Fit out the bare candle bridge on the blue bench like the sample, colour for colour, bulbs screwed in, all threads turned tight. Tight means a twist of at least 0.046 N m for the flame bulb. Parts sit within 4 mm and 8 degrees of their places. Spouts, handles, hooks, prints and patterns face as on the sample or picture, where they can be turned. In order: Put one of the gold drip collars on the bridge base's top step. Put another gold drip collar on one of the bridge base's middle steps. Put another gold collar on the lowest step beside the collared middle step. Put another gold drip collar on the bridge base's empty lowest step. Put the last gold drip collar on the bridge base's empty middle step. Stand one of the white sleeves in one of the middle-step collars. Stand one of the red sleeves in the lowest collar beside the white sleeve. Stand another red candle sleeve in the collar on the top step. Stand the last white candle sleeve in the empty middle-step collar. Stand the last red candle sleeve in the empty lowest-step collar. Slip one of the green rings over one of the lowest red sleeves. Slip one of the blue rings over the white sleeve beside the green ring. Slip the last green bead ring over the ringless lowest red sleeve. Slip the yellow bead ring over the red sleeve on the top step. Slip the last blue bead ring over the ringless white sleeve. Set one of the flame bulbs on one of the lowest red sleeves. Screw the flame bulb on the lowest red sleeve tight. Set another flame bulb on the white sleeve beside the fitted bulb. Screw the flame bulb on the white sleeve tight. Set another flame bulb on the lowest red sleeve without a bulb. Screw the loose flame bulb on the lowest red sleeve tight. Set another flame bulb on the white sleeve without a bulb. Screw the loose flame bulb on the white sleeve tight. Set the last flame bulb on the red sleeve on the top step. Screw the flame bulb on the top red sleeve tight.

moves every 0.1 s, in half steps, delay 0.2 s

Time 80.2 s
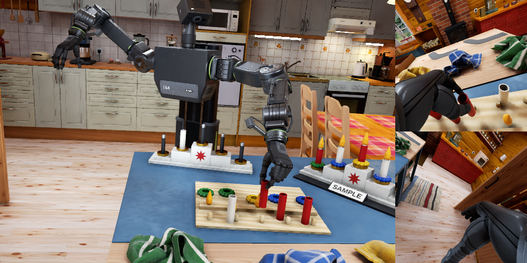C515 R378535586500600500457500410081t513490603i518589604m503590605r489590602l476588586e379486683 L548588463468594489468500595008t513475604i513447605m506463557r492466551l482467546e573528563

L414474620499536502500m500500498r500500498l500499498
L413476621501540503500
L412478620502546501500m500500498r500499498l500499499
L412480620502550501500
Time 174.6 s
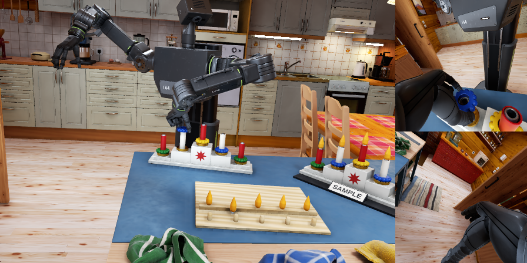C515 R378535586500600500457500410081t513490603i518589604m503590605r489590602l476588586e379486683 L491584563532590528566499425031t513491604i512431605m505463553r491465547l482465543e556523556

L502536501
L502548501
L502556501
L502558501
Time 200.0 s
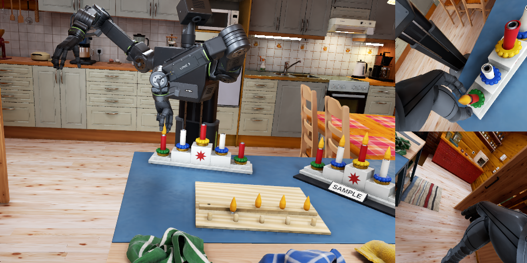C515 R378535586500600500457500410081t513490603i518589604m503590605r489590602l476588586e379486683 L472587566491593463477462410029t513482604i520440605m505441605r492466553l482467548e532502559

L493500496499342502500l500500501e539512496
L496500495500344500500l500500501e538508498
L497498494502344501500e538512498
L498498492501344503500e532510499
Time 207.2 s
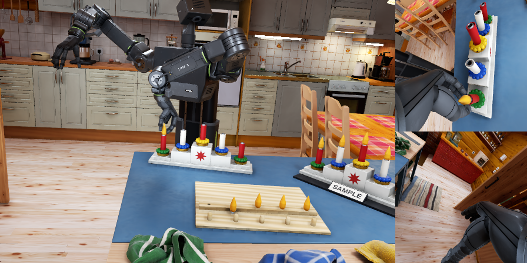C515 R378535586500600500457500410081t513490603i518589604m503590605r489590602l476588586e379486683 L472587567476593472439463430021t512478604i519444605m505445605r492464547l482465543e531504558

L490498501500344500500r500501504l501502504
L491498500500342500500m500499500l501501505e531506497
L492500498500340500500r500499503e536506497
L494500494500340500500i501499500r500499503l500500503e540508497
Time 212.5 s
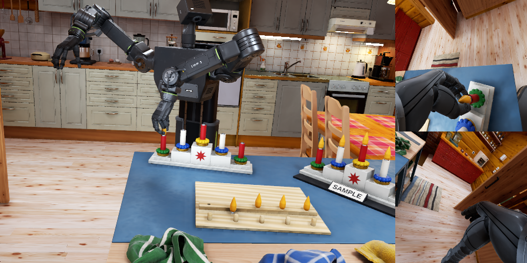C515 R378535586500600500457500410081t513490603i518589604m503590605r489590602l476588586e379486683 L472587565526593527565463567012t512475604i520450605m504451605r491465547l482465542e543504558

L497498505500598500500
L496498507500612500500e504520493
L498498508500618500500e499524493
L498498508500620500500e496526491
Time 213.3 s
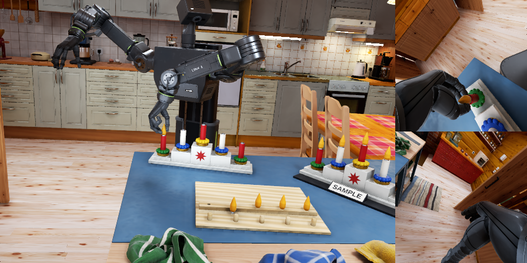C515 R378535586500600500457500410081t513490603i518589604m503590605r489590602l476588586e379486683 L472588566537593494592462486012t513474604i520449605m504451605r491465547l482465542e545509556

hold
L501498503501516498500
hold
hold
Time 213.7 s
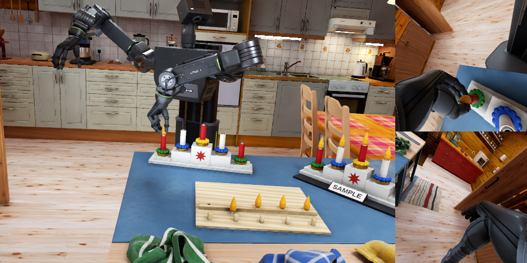C515 R378535586500600500457500410081t513490603i518589604m503590605r489590602l476588586e379486683 L472588566531593480578463449012t513474604i520449605m504451605r491465547l482465542e544512555

hold
L501498503500522500500
L502498505500550500500
L505500507498590499500t499483494r500499500
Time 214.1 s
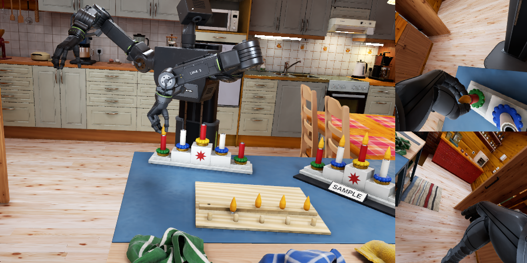C515 R378535586500600500457500410081t513490603i518589604m503590605r489590602l476588586e379486683 L472588566531593479577463447012t513474604i520449605m504451605r491465547l482465542e544512555

L507500508498622499500e474522493
L510500508499646497500e470522493
L511498506501652498500e462500498
L511500506501638498500e460480503
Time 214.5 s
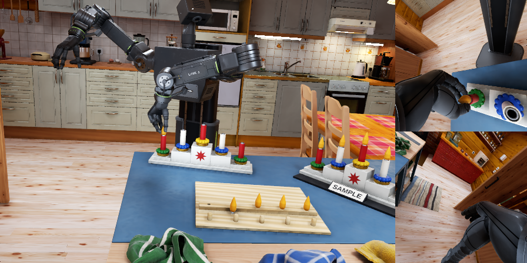C515 R378535586500600500457500410081t513490603i518589604m503590605r489590602l476588586e379486683 L472588566517593467544462419012t512474604i520449605m504451605r491464547l482465542e541516554

L509500505501612498500e465468506
L505500503501574498500e472474505
L504498502
hold
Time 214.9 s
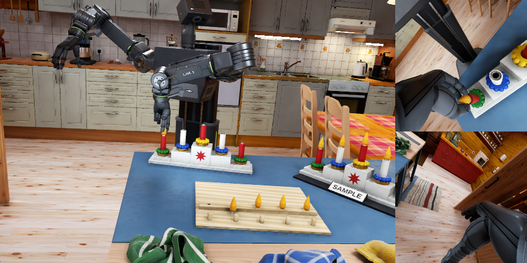C515 R378535586500600500457500410081t513490603i518589604m503590605r489590602l476588586e379486683 L472588567492593463480462409012t512474604i520449605m504450605r491464547l482465542e537513555

hold
hold
hold
L504498502497524501500e488484505
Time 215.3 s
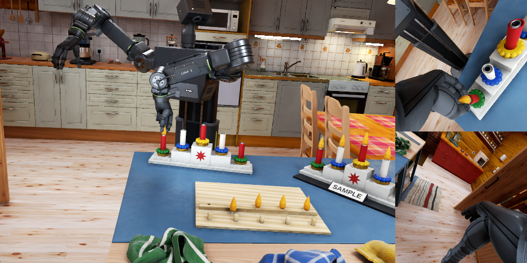C515 R378535586500600500457500410081t513490603i518589604m503590605r489590602l476588586e379486683 L472588567488593465470463412012t512474604i520449605m504450605r491464547l482465542e536512555

L506500501497550501500e483480507
L507500499499582502500e475466512
L507500499500606500500e469458515
L508500498500622500500e471458516
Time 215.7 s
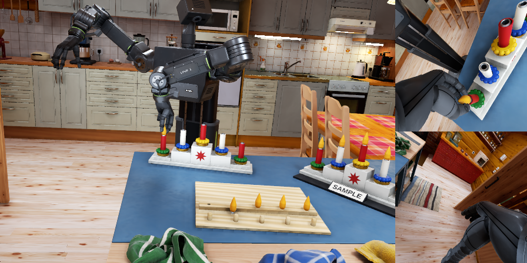C515 R378535586500600500457500410081t513490603i518589604m503590605r489590602l476588586e379486683 L472588567483593467457463418012t511474604i520449605m504450605r491464547l482465542e535510555

L509498496498626499500
L507498495498616499500e490486506
L506498497498600499500e494486506
L505498498500568500500
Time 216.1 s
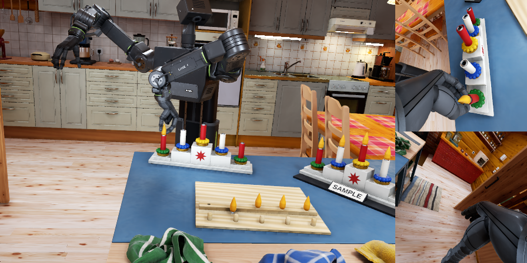C515 R378535586500600500457500410081t513490603i518589604m503590605r489590602l476588586e379486683 L473588566465593486414462465012t511474604i520449605m504450605r491464547l482465542e531504558

hold
hold
hold
hold
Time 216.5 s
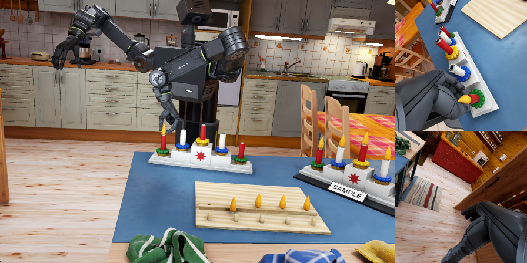C515 R378535586500600500457500410081t513490603i518589604m503590605r489590602l476588586e379486683 L473588566463593496408463491012t511474604i520449605m504450605r491464547l482465542e531503558

hold
L504498502500494500500t501487496i499507498m500506497
L504498502500488500500t500496499i499502499m500502499e497498501
L504498502500476500500t500501500i500499500m500499500
L503498504499464502500t500501500i500498500m500498500
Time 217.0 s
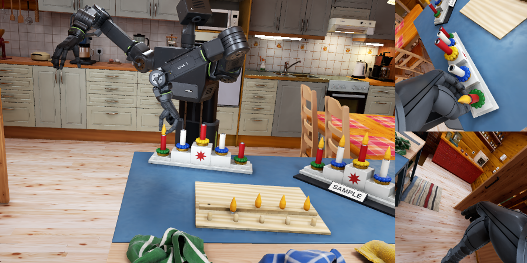C515 R378535586500600500457500410081t513490603i518589604m503590605r489590602l476588586e379486683 L473588566463593496408463490012t511474604i521449605m504450605r491464547l482465542e530503558

L500500504499442502500t500501500i500498500m500497500e495498502
L499500506499420502500t500502500i500497500m500497500
L497500505500394500500t501505500i500494500m500493500r500501501l500500501e496496503
L494498506500372500500t501506500i500493500m500492500l501502502
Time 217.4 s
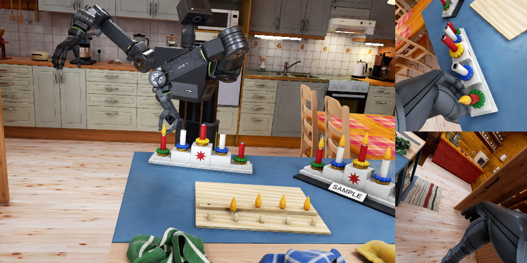C515 R378535586500600500457500410081t513490603i518589604m503590605r489590602l476588586e379486683 L473588566464593488412463471017t511477604i520447605m504448605r491464547l482465542e530502558

L493498505500358500500t501504500m501494500r500502505l500501504e504494502
L493498505500352500500t501501500r500501504l501502505e515506497
L491498504500350500500t501500500m501499500e523510495
L492500502502348501500r500500504l501501503e532518492
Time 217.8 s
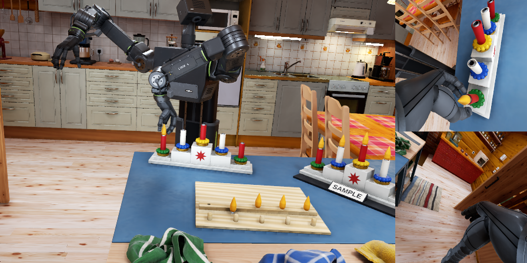C515 R378535586500600500457500410081t513490603i518589604m503590605r489590602l476588586e379486683 L472588566480593468449462423029t512482604i520440605m505441605r491466550l482466545e531502559

L492500498502348501500e536516492
L493500496502348501500r500501502e537512495
L493498496502348501500r500500502l500500501e536510497
L496498495500348500500r500500501e538510498
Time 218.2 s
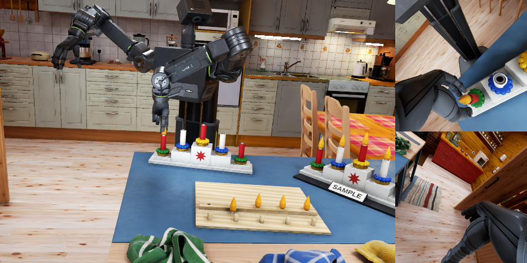C515 R378535586500600500457500410081t513490603i518589604m503590605r489590602l476588586e379486683 L472588566509593463521462410029t512482604i520440605m505440605r491466554l482468549e536504558

L497498494500348500500e538510498
L499498493499348502500e535510499
L500500491501348503500e527502501
L502500492501348503500e525504500
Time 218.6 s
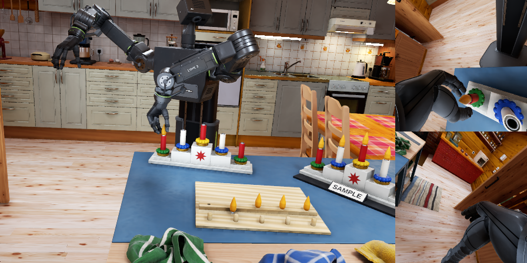C515 R378535586500600500457500410081t513490603i518589604m503590605r489590602l476588586e379486683 L471588566531592478575462446029t512482604i520440605m505440605r492466555l482468550e540505557

L504498493501348503500e515500501
L506498494499350502500e501496503
L506498494499366502500e493486505
L505498496499388502500
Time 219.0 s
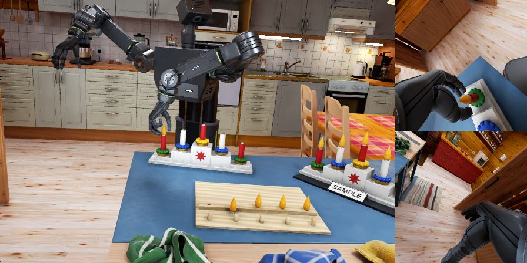C515 R378535586500600500457500410081t513490603i518589604m503590605r489590602l476588586e379486683 L472588565536592511589462526029t512482604i520440605m505440605r492466555l482468550e544505558

L504498497499424502500
hold
hold
hold
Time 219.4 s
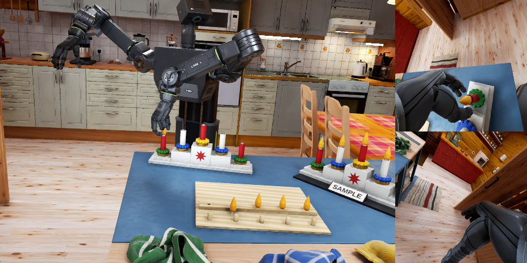C515 R378535586500600500457500410081t513490603i518589604m503590605r489590602l476588586e379486683 L472588565524593529561463570029t512482604i520440605m505440605r492466555l482468550e543503558

hold
hold
L502500501500506500500t500498500i500502500m500502500
L501500503500512500500t500492500i500507500m500508500
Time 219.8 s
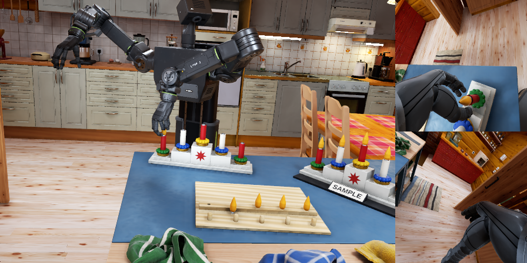C515 R378535586500600500457500410081t513490603i518589604m503590605r489590602l476588586e379486683 L472588565523593530557463573029t512482604i520440605m505440605r492466555l482468550e543503558

L501500503500516500500t500488500i500511500m500511500
L501498503500518500500t500495500i500504500m500503500
L501498503500520500500t501496499i499499500m500499499r500500499
L499500502500526500500t501490496i499500499m500500498r500500498l500499498
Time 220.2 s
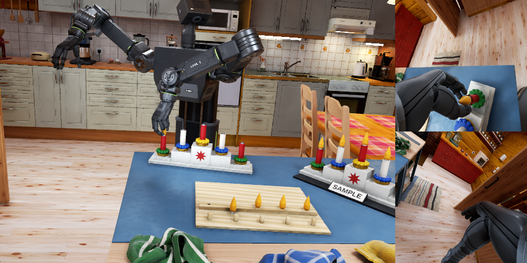C515 R378535586500600500457500410081t513490603i518589604m503590605r489590602l476588586e379486683 L472588565525593528562463569016t512477605i521448605m505448605r492466555l482468550e543503558

L499500502500544500500t502484494i499504498m500505497l501500498
L498500504500566500500i499505498r500500498l501500498e504508497
L495498504500600500500t501484495i499506499m499505499r500500498l501499498
L493498508500628500500i499506499r500500498l501500498
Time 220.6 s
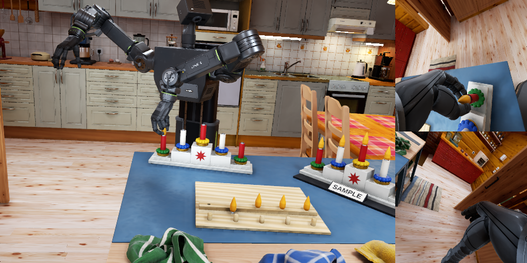C515 R378535586500600500457500410081t513490603i518589604m503590605r489590602l476588586e379486683 L472588565529593524572462558014t513474604i520447604m505448603r492466554l482467548e543504558

L494498511500646500500r500500498
L496498511501652503500t499485495r500500498l500500498e498538487
L499498511501636503500t498485495r500500498e492534489
L500498509501612503500t496485495m501504498r500500498l500500498e491528491
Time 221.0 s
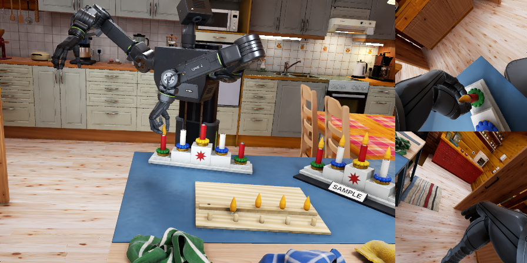C515 R378535586500600500457500410081t513490603i518589604m503590605r489590602l476588586e379486683 L472588565538592501592462502013t516474604i519447605m504450604r492466551l483467546e544507557

L499498506502574501500
L500498504502542501500t492486495r500499498l500499499
hold
hold
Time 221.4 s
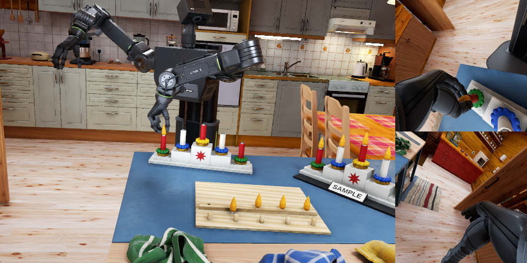C515 R378535586500600500457500410081t513490603i518589604m503590605r489590602l476588586e379486683 L472588566532593481579463452012t519473604i519448605m505449604r492466549l482467544e544512555

Lt490486495m500506497r500499499l500499499
hold
Lt494490497i500503499m500505498
Lt498497499i500501500m500502499
Lt501500500i500499500m500499500r500501501l500501501
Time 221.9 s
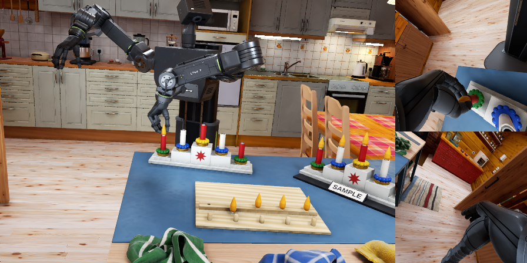C515 R378535586500600500457500410081t513490603i518589604m503590605r489590602l476588586e379486683 L472588566531593480577463448012t518473604i519449604m505448604r492465547l482465543e544513555

Lt500501500i500498500m500498500
Lt499502500i500498500m500497500
Lt498502500i500497500m500497500
Lt497505500i500494500m500495500r500500501l500500501
Lt495506500m500495501r500500502l501501503
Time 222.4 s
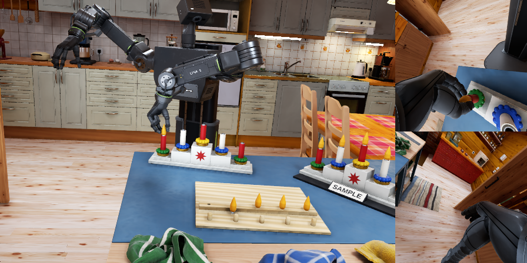C515 R378535586500600500457500410081t513490603i518589604m503590605r489590602l476588586e379486683 L471588566531593480577463448017t520476604i520447605m505446604r492466548l482466544e544513555

Lt494506500i500495501m500495501r500499504
Lt496503500r500500504l500500502
L502498501r500500502l500501502
L502484501500496500500t499500500r500500502l500500501
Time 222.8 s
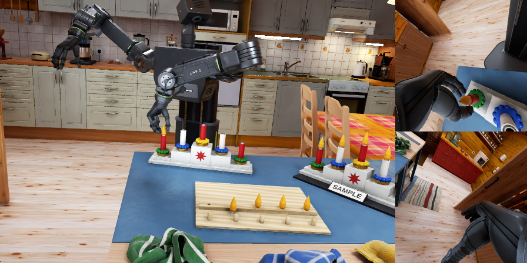C515 R378535586500600500457500410081t513490603i518589604m503590605r489590602l476588586e379486683 L471588566531593479577463448029t514482604i520440605m505440605r492465552l482467546e544513555

L502464501500492500500l500500501
L502434501501484503500r500500502l500500501
L505414496503474504500
L521416466502462505500r500501502l500500502e549468520
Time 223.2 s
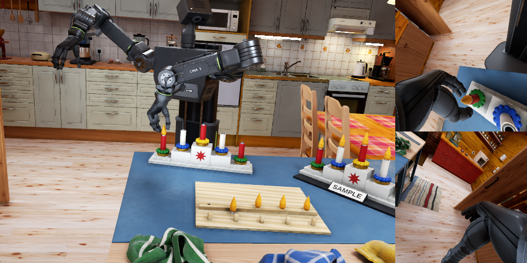C515 R378535586500600500457500410081t513490603i518589604m503590605r489590602l476588586e379486683 L471585566531593480578463450030t513482604i520440606m505440605r492466554l482467548e544512555

L541434433503452506500e568482521
L558466402502442508500e578502520
L570492384503434511500e585520519
L576512373502426513500e581528519
